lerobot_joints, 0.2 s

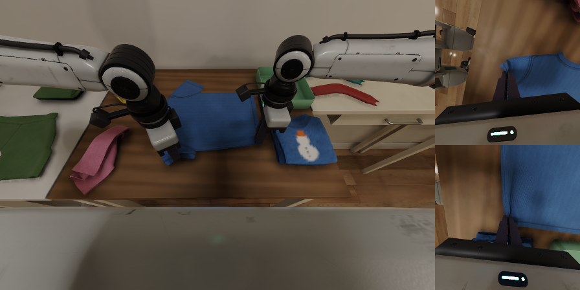R joints 96 38 -101 111 93 -82 -17, 412 -137 20, -1 0 -100, 100 0 -1, 4. L joints 103 39 -104 126 95 -79 24, 343 129 36, 0 0 -100, 87 49 0, 4. Torso joints 270. Base. Head 0 58. Camera 139 0 424, 53 0 -85, 0 -100 0
{"right_j1.pos": 96.5, "right_j2.pos": 37.8, "right_j3.pos": -100.6, "right_j4.pos": 111.2, "right_j5.pos": 92.8, "right_j6.pos": -81.9, "right_j7.pos": -17.4, "right_grip.pos": 3, "left_j1.pos": 103.1, "left_j2.pos": 39.3, "left_j3.pos": -103.9, "left_j4.pos": 126.0, "left_j5.pos": 94.9, "left_j6.pos": -79.4, "left_j7.pos": 24.2, "left_grip.pos": 3, "t1.pos": 269.6, "forward.pos": 0.0, "left.pos": 0.0, "turn_left.pos": 0.0, "pan.pos": 0.1, "tilt.pos": 58.3}

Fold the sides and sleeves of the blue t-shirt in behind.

{"right_j1.pos": 97.0, "right_j2.pos": 37.9, "right_j3.pos": -100.0, "right_j4.pos": 110.7, "right_j5.pos": 93.5, "right_j6.pos": -82.7, "right_j7.pos": -18.0, "right_grip.pos": 0, "left_j1.pos": 104.6, "left_j2.pos": 38.8, "left_j3.pos": -102.0, "left_j4.pos": 123.4, "left_j5.pos": 97.8, "left_j6.pos": -81.7, "left_j7.pos": 18.1, "left_grip.pos": 0, "t1.pos": 269.8, "forward.pos": -0.1, "left.pos": 0.0, "turn_left.pos": 0.0, "pan.pos": 0.1, "tilt.pos": 58.3}
